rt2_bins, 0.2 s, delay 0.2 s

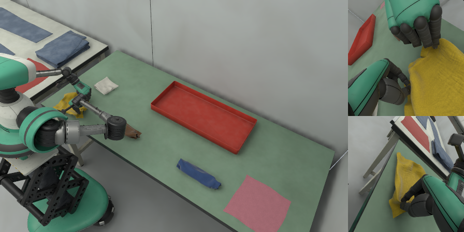R 349 65 35, 12 0 -99, 15 99 2, 0, tips 14 40 125, 17 53 126, 6 45 63, -10 43 56, -22 42 51. L 455 120 14, 3 0 -100, -10 100 0, 0, tips 16 -41 122, 16 -55 123, 7 -45 63, -10 -41 57, -22 -41 52. Base. Camera -218 -1026 1274, 55 36 -76, 58 -82 3

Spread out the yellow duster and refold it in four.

0 127 130 128 128 128 130 255 128 128 128 128 128 128 128 128 128 128 128 128 128 128 128 129 127 130 128 128 126 255 128 128 128 128 128 128 128 128 128 128 128 128 128 128 128 128 128 128
